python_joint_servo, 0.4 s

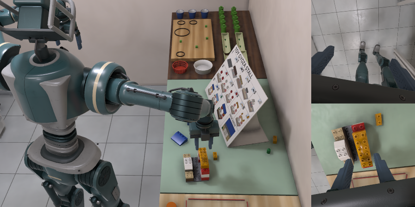R joints 48 113 -89 118 -95 48 -17, 201 -514 144, 1 0 -100, 41 -91 1, 41. L joints 101 51 -89 109 100 -97 59, 428 213 353, 0 0 -100, 0 -100 0, 110. Torso joints 507. Base. Camera -784 -781 1257, 69 32 -65, 38 -92 -6
right.servo_j([0.840, 1.973, -1.561, 2.068, -1.658, 0.846, -0.291])
right.gripper.move(0.041)
left.servo_j([1.760, 0.889, -1.549, 1.901, 1.741, -1.690, 1.023])
left.gripper.move(0.110)
torso.move(0.507)
base.move(0.000, 0.000, 0.000)

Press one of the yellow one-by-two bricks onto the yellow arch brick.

right.servo_j([0.845, 1.997, -1.538, 2.082, -1.634, 0.871, -0.308])
left.servo_j([1.760, 0.890, -1.549, 1.902, 1.740, -1.690, 1.024])
